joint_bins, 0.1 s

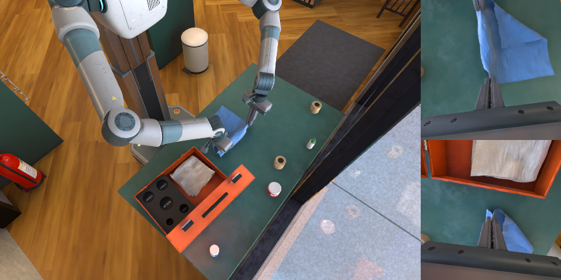R joints 67 26 -104 84 -106 54 -23, 594 -87 45, 1 20 -98, -100 7 0, 3. L joints 63 28 -96 81 75 -59 -39, 608 116 47, -1 -20 -98, -100 7 0, 3. Torso joints 929. Base. Camera 920 -534 1103, -33 37 -87, 76 65 -1

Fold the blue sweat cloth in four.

134 131 130 140 128 134 135 10 132 134 130 141 129 122 135 11 128 128 128 128
